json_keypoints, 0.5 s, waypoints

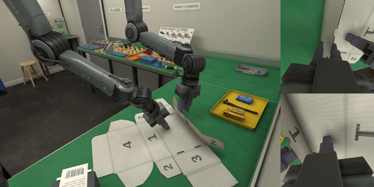R 351 98 16, 23 45 -86, -39 -77 -51, 0. L 382 184 81, -6 -11 -99, -46 -88 12, 23. Base. Camera 651 -334 498, -63 59 -50, 71 70 -6
{"right": {"points": [323.7, 43.3, 119.2, 354.7, 105.4, 20.8, 346.9, 90.0, 10.7]}, "left": {"points": [388.5, 197.1, 200.6, 371.9, 165.4, 84.0, 391.7, 203.4, 78.9]}, "base": [0.0, 0.0, 0.000]}

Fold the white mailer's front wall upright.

{"right": {"points": [322.7, 43.2, 114.7, 361.6, 119.9, 25.8, 338.2, 73.5, -4.2]}, "left": {"points": [387.8, 196.3, 192.5, 383.5, 188.3, 72.4, 392.8, 206.1, 72.6]}}
